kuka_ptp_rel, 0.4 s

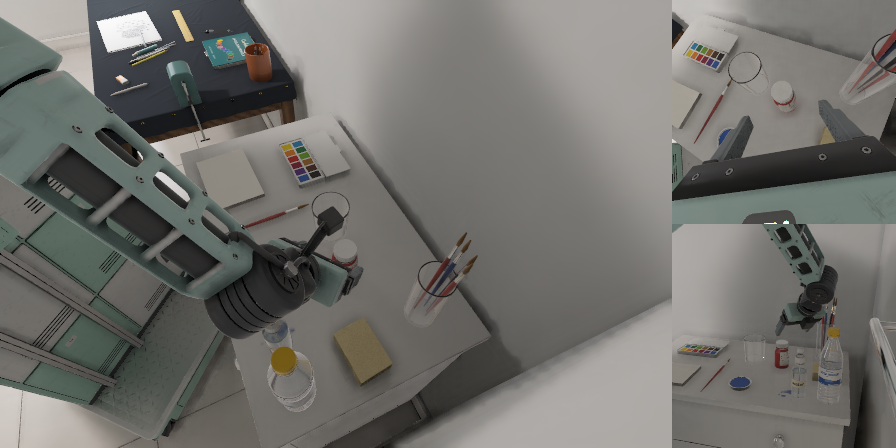R joints -15 48 -11 93 -111 -51 -125, 785 104 162, 9 66 -75, 99 -13 0, 92. Torso joints 737. Camera 888 -150 646, -20 55 -81, 94 35 1

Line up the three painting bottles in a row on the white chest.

PTP_REL {A1 -0.80, A2 2.88, A3 0.93, A4 -1.75, A5 0.60, A6 1.01, A7 -0.63}
